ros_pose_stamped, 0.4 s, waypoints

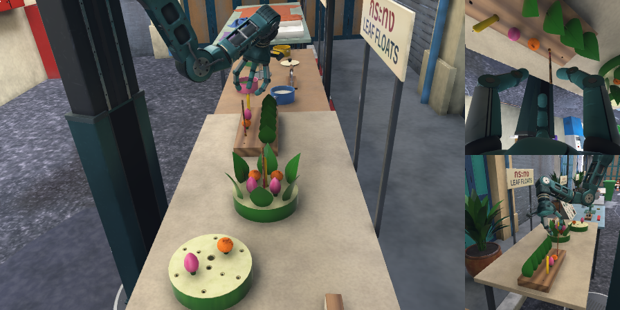R 207 328 206, -25 -20 -95, 35 -93 11, 55, tips 0 -35 152, 31 18 152, -31 18 152. Base. Camera 690 -760 629, -40 77 -50, 90 42 -8
pose: {position: {x: 0.2075, y: 0.3275, z: 0.2058}, orientation: {x: 0.973, y: 0.169, z: -0.140, w: 0.079}}
gripper: {position: 0.0547}
thumb: {thumb_x: 0.0000, thumb_y: -0.0354, thumb_z: 0.1521}
index: {index_x: 0.0310, index_y: 0.0179, index_z: 0.1524}
middle: {middle_x: -0.0310, middle_y: 0.0179, middle_z: 0.1519}
base: {forward: 0.0000, left: 0.0000, turn_left: 0.000}

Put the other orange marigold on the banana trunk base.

pose: {position: {x: 0.1715, y: 0.3508, z: 0.1362}, orientation: {x: 0.926, y: 0.369, z: -0.017, w: 0.076}}
gripper: {position: 0.0546}
thumb: {thumb_x: 0.0000, thumb_y: -0.0355, thumb_z: 0.1521}
index: {index_x: 0.0310, index_y: 0.0181, index_z: 0.1523}
middle: {middle_x: -0.0311, middle_y: 0.0178, middle_z: 0.1518}
